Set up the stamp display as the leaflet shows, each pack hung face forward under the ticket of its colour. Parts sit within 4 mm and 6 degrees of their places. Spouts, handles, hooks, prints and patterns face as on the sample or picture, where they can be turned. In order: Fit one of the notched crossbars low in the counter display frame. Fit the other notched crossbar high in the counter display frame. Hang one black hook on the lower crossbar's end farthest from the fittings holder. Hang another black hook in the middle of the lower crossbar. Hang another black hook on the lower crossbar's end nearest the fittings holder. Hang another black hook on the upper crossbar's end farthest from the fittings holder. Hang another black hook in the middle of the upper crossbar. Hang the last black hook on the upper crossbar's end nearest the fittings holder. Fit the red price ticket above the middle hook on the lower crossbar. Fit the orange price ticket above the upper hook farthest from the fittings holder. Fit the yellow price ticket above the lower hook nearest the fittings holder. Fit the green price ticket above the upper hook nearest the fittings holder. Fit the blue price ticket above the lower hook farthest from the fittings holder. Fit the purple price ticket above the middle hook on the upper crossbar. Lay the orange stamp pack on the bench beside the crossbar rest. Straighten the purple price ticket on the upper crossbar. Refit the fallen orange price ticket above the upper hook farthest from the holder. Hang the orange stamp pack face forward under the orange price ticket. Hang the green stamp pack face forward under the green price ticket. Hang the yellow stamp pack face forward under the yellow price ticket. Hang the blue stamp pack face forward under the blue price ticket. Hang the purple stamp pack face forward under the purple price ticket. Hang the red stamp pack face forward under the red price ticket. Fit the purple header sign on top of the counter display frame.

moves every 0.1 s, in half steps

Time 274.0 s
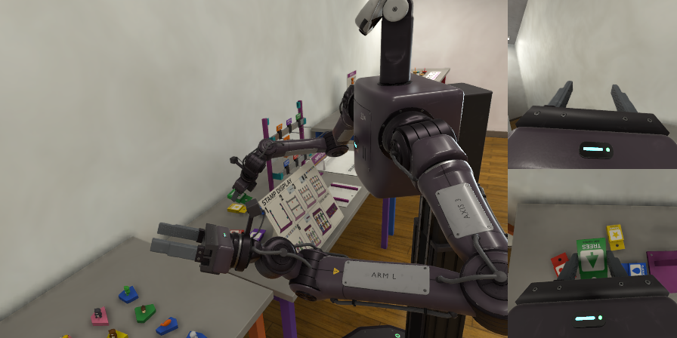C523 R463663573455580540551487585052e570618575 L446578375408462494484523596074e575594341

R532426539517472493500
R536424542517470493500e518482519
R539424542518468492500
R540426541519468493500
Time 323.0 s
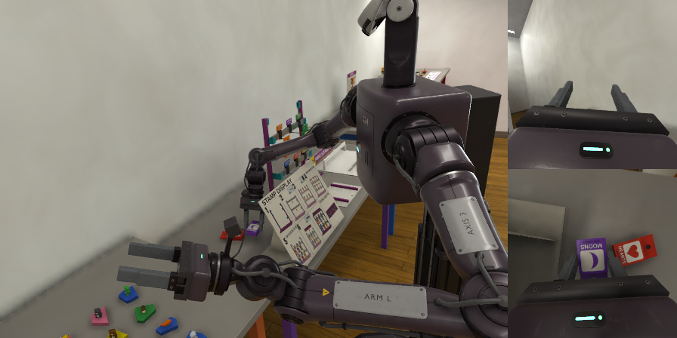C523 R477690542484593466407497537052e561607574 L438578359408463489482517597074e570597334

R480394505506494529500
R478394506506492534500
R475394505506492534500
R477394504506492534500
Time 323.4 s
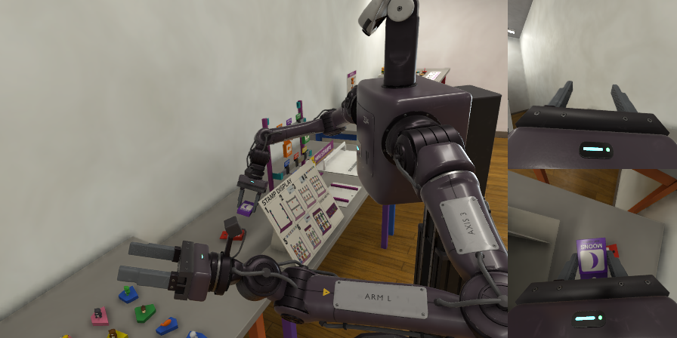C523 R472663544462587469409471530052e570597582 L438578359408463489482517597074e570597334

R476394507507492535500
R476392507507492535500
R478390506505494536500
R478392506504494535500e532432518
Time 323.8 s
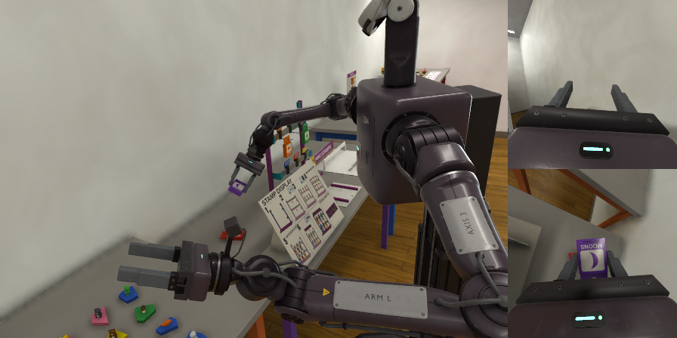C523 R466640545442576471419446523052e578582588 L438578359408463489482517597074e570597334

R480398502505492532500e525484503
R480402502507492531500e525528495
R484410508506494529500e521536492
R487420505504496526500e513522495
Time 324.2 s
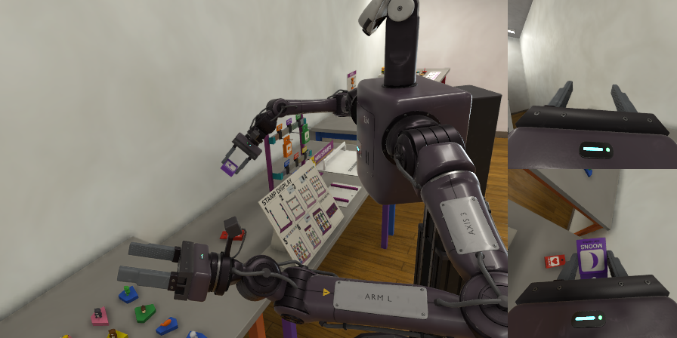C523 R461619546427562471432428516052e583584588 L438578359408463489482517597074e570597334

R493446504503498517500e505510497
R498476501e497502499
hold
hold
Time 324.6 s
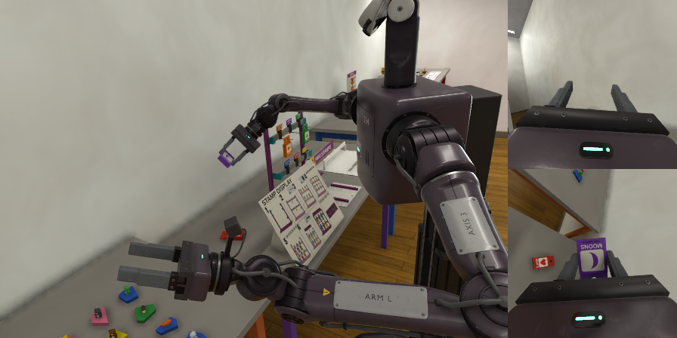C523 R460612546423557471437423514052e584585587 L438578359408463489482517597074e570597334

R527504521512496500500
R556508543523494500500
R576510557529494501500
R585512564533494501500
